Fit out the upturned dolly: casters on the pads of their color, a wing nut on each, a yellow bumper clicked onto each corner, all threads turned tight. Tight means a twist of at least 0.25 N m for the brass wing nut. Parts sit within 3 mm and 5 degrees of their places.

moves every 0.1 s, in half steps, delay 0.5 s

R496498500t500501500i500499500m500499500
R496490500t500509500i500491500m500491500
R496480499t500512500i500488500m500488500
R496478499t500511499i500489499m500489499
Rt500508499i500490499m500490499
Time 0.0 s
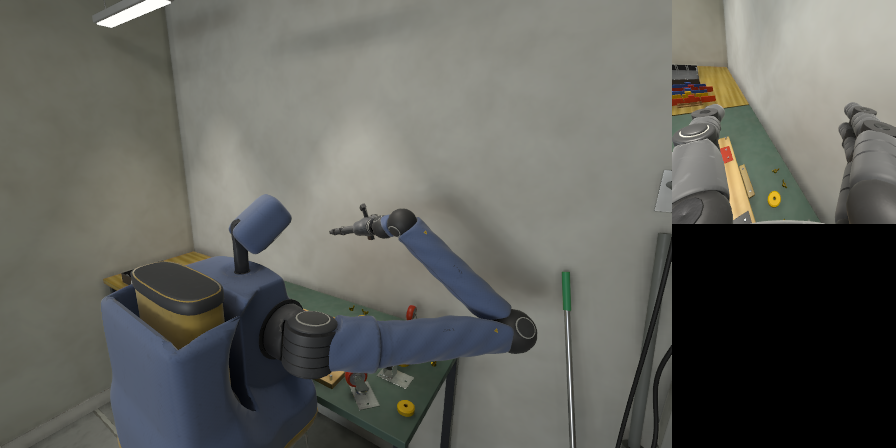C515 R514591575467523592592484537152t500408677i515590678m485590678e618634456

Rt500506500i500489500m500489500
Rt500506500i500488500m500488500
Rt500506500i500488500m500488500
Rt500507500i500488500m500488500
Rt500508500i500488500m500488500
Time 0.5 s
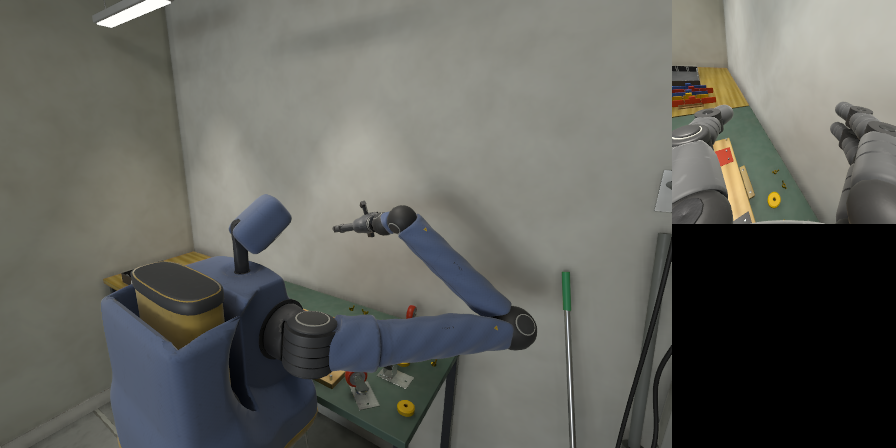C515 R514588575467523592592484537130t500422676i515575678m485575678e618631456

R494496500t500509500i500488500m500488500
R492494499t500509500i500488500m500488500
Rt500509500i500488500m500488500
Rt500509500i500489500m500489500
Rt500510500i500495500m500495500
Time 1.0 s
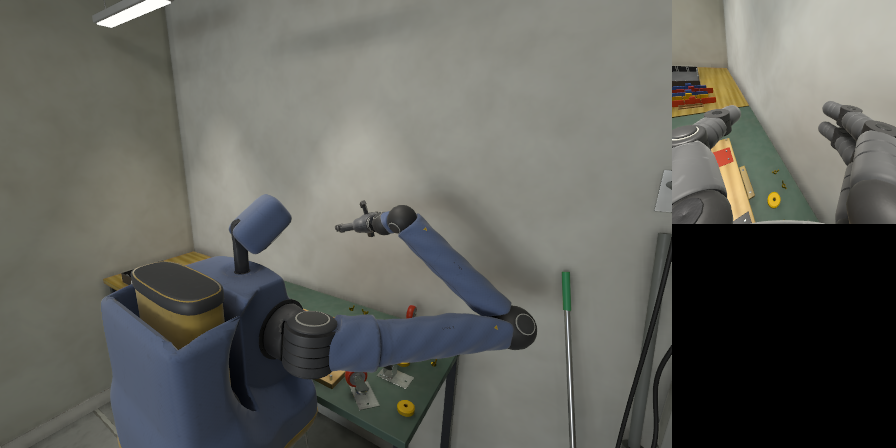C515 R514588575467523592592484537101t500433677i515557678m485557678e618631456

Rt500510500i500496500m500496500
Rt500512500
R496492500t500502500i500497500m500497500e501504492
R496484500t500511498i500489498m500489498e500496494
R496476500t500501500i500499500m500499500e502486490
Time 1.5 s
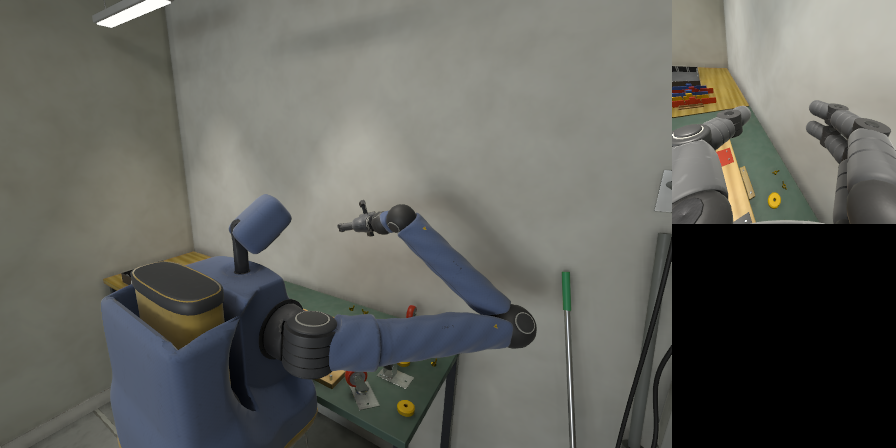C515 R513588574467523592592484537071t500447677i515541678m485541678e618631457

R496472499t500512498i500494499m500494499e502484490
R496464499t500500501i500505501m500505501e502476490
R496458499e502470490
R496452500e501464492
R496446500e500458494
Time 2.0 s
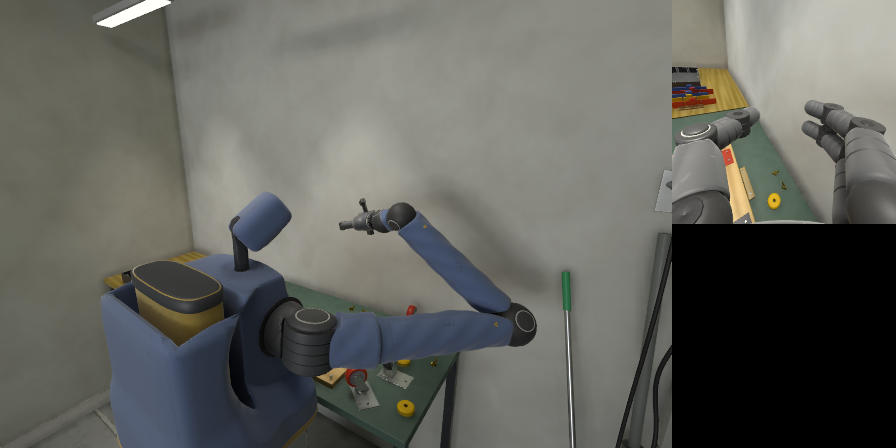C515 R513585575467523592592484537051t500460676i515533677m485533677e618628457

R496446500e501458492
R496446499e501458492
R496456499e501468492
R496464499e502476490
R496466500e502478490
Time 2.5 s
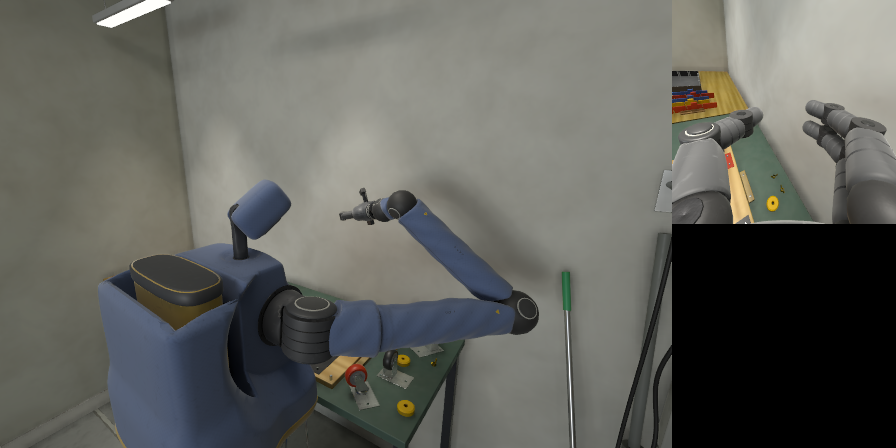C515 R513574575467523592592484537055t500460677i515538678m485538678e618617457

R496460500e502472490
R494454500e501466492
R494452498e502464490
R496452499e502464488
R496456500e502468490
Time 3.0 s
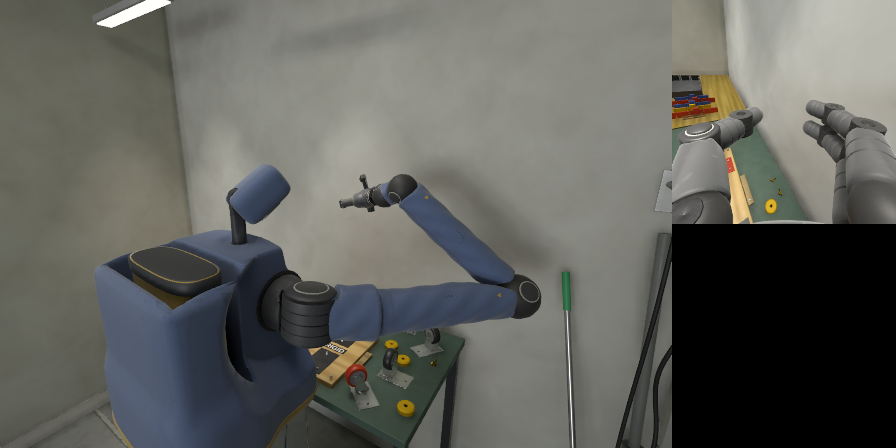C515 R514563575467523592592484537055t500460677i515538678m485538678e618606457

R496454500e501466492
R496450500e501462492
R496452499e502466490
R496456499e502470490
R496458499e502470488
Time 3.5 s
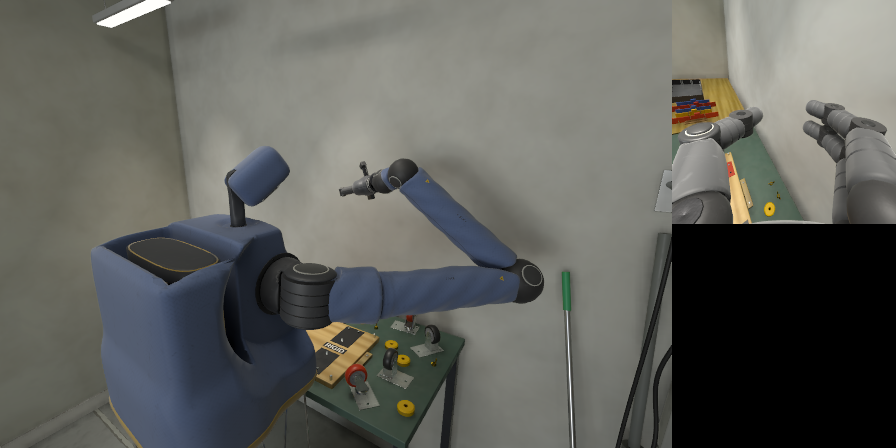C515 R513552575467523592592484537055t500460677i515538678m485538678e618595457

R496460500e502472490
R496460500e502472490
R494458500e502470490
R494454500e502466490
R494454498e502468490
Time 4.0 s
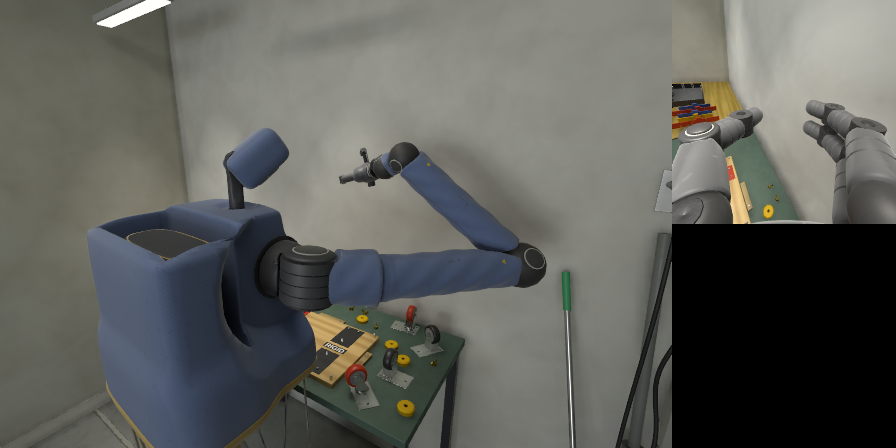C515 R514540575467523592592484537055t500460677i515538678m485538678e618583457

R496454499e502468488
R496452500e502466490
R496450500e502462490
R496454500e502466488
R496454500e502466488
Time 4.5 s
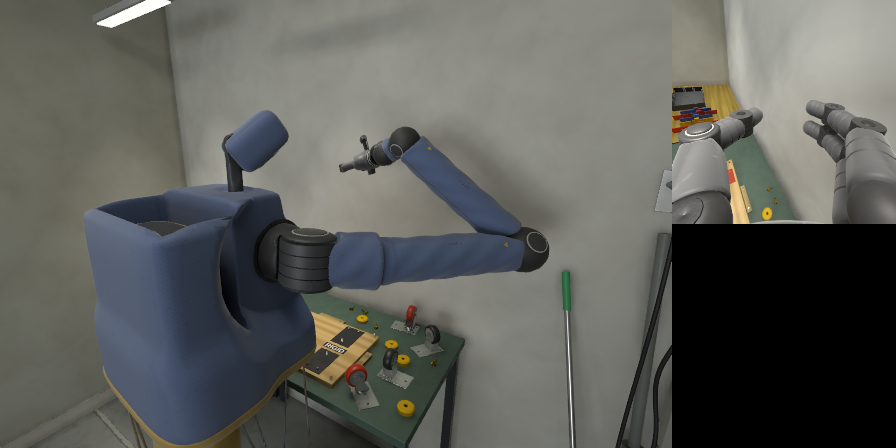C515 R513529575467523592592484537055t500460677i515538678m485538678e618572458

R496454499e502468490
R494462498e501476492
R494462500e502476490
R496454500e502468490
R496452500e502464488
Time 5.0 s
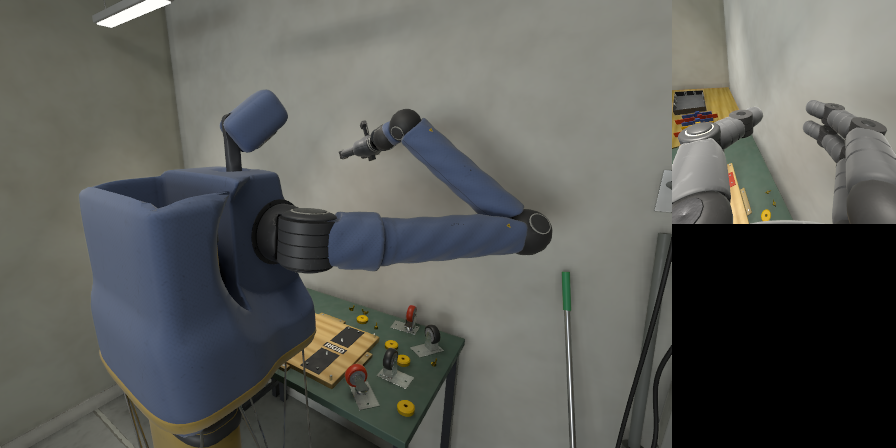C515 R514518575467523592592484537055t500460677i515538678m485538678e618560458

R494460498e500470489
R494458498e500468489
R496452500e502466488
R496454500e500466489
R494460500e502472488
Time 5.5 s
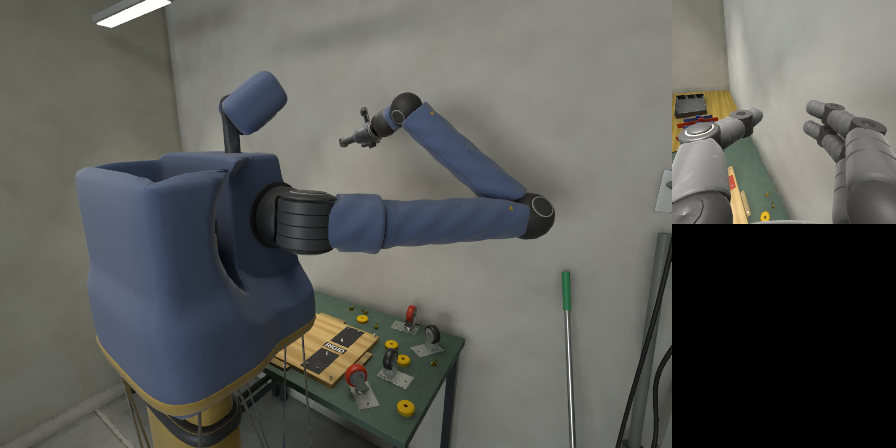C515 R514507575467523592592484537055t500460677i515538678m485538678e618550458

R494466500e500476487
R496472499e501484485
R496480499e501492485
R496488500
R496494500
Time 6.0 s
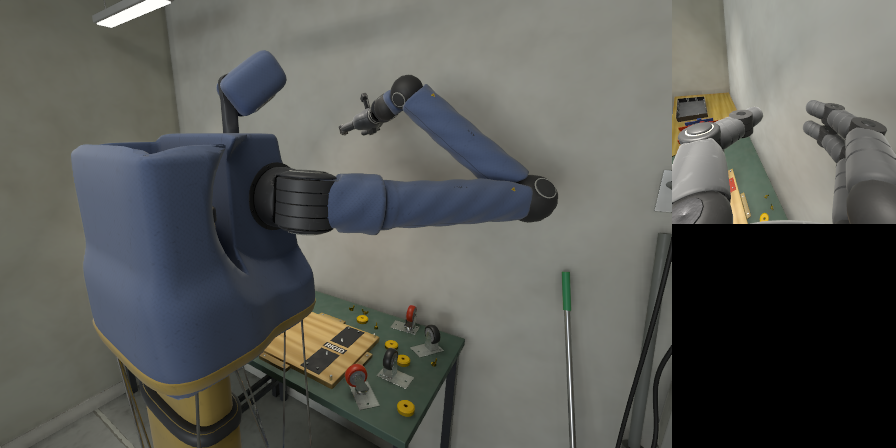C515 R514496575467523592592484537055t500460677i515538678m485538678e618539458

hold
hold
hold
B496503500
B487509500
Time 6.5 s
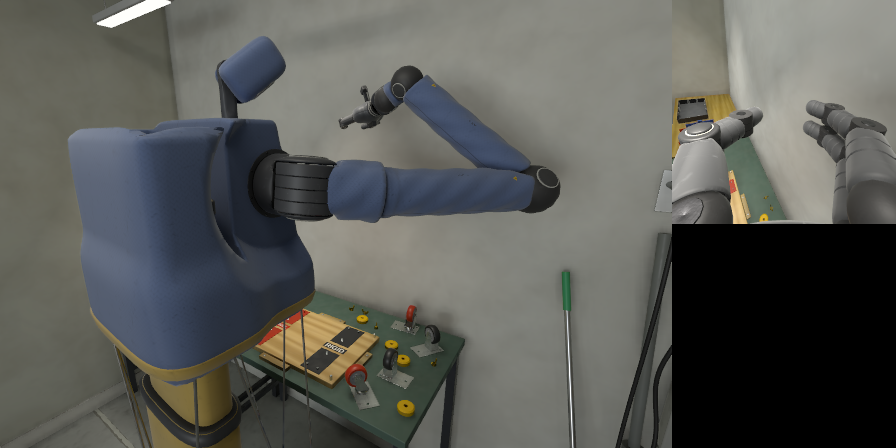C515 R514492575467523592592484537055t500460677i515538678m485538678e618535457

B475516500
B465523500
B457530501
B451533501
B447536500
B446536500
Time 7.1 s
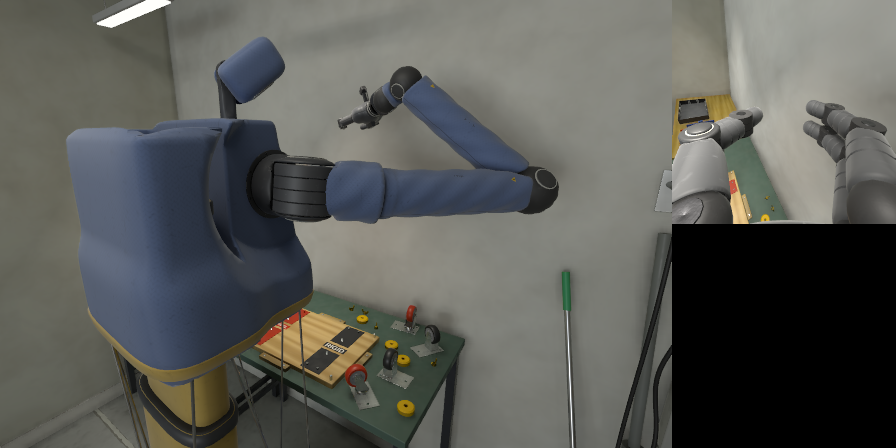C515 R511493574467523591592484537055t500460677i515538678m485538678e615535457

B448535500
B453532501
B460528500
B469521500
B479514500
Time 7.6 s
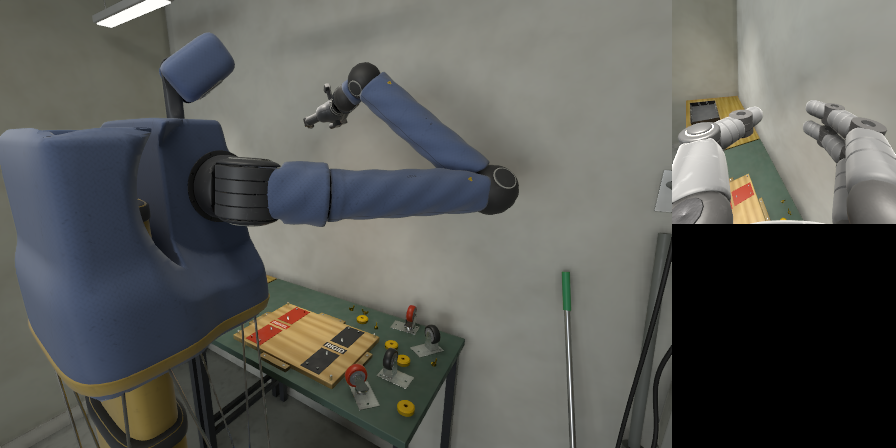C515 R477492563467523591591484537055t500460677i515538678m485538678e582534447

B490507500
hold
hold
hold
hold
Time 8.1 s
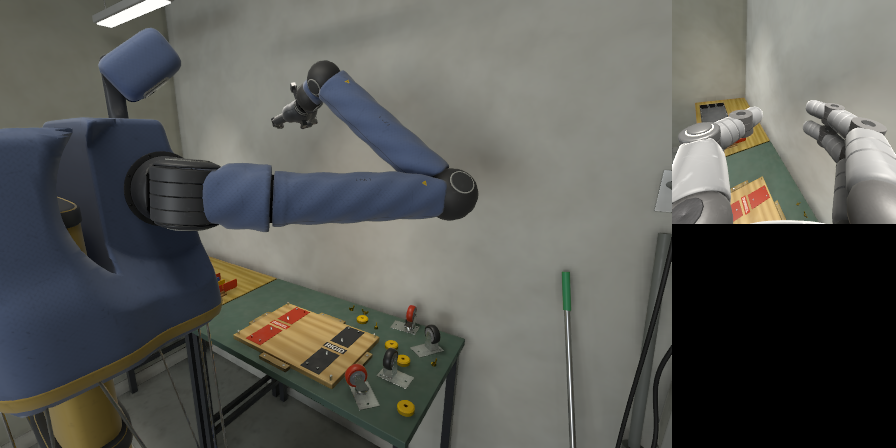C515 R455492557467523591591484537055t500460677i515538678m485538678e561536439

hold
hold
hold
hold
R498498499
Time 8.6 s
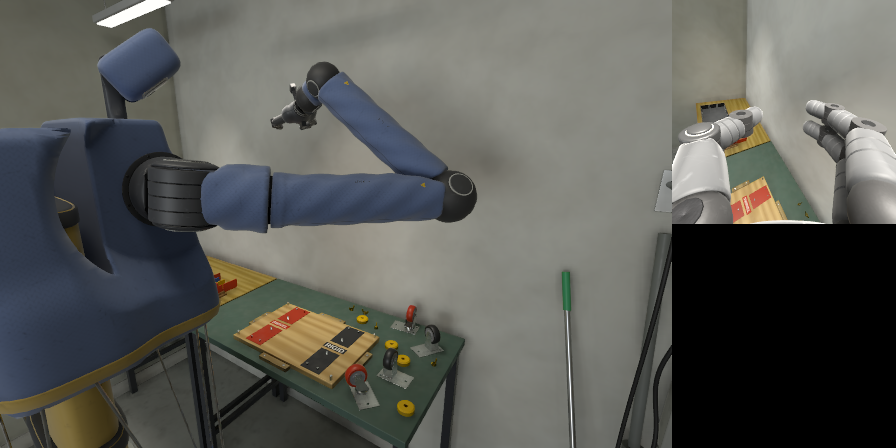C515 R456492557467523591591484537055t500460677i515538678m485538678e560535439

R496500500
R493508502497502501500
R493518506494502504500e502506484
R497530509489504507500e504506482
R501544513486506508500e502504482
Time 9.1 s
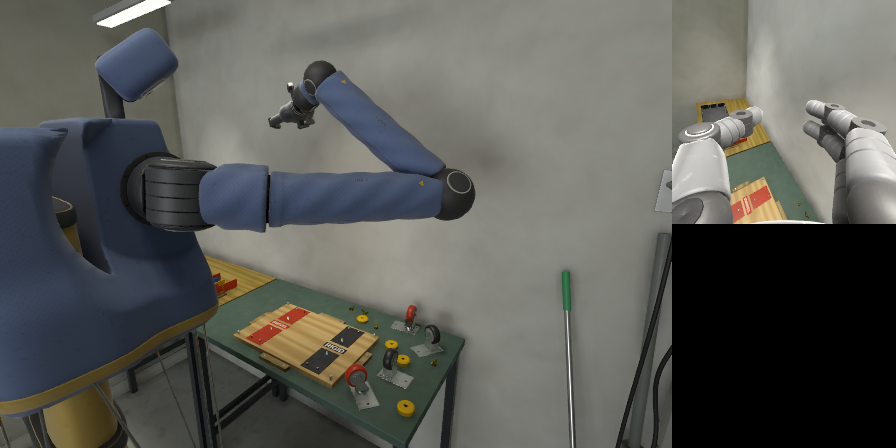C515 R456492557467523591591484537055t500460677i515538678m485538678e560535439

R503558514484508509500e503504480
R507570515481510512500e503500475
R508580514475514514500e506496477
R510590512473516516500e506494477
R514602509472518517500e503496474
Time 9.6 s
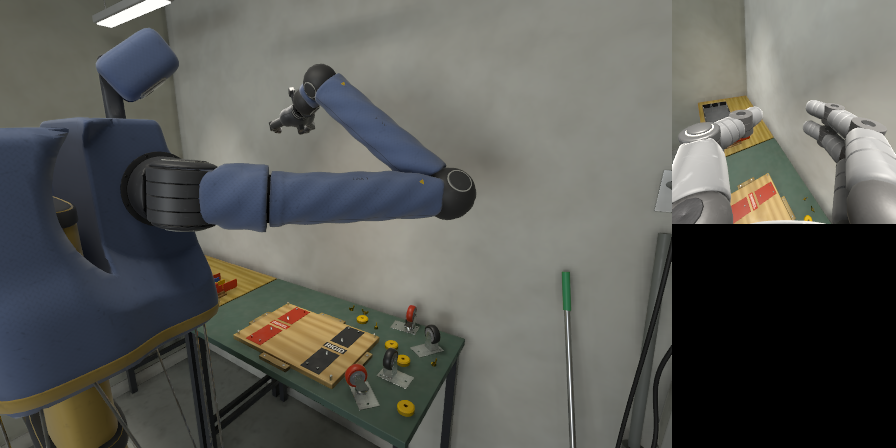C515 R456497558468527591593489536055t500460677i515538678m485538678e560534439

R519614505470520519500e505500470
R525616501467524520500e506492472
R528626493467526520500e503490469
R533634487467530520500e505494468
R537634475465532519500
